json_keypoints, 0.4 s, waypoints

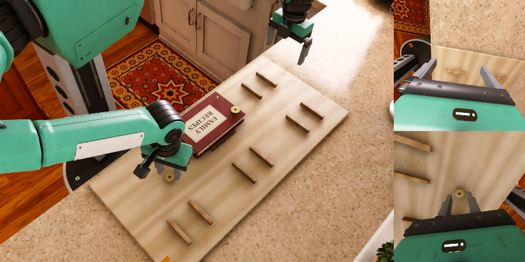R 511 -178 964, 0 -1 -100, -95 -32 0, 37. L 533 343 1013, 1 0 -100, 99 -14 1, 110. Base. Camera 830 -474 1751, -36 46 -82, 79 62 0
{"right": {"points": [510.4, -176.9, 1083.9, 537.8, -168.6, 963.9, 483.8, -186.6, 963.8]}, "left": {"points": [531.7, 343.3, 1133.0, 597.0, 333.9, 1013.5, 468.4, 352.5, 1012.4]}, "base": [0.0, 0.0, 0.000]}

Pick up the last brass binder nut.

{"right": {"points": [510.6, -177.2, 1062.4, 538.3, -168.8, 942.5, 484.3, -186.8, 942.3]}, "left": {"points": [531.5, 343.2, 1133.1, 596.8, 333.8, 1013.7, 468.2, 352.4, 1012.6]}}
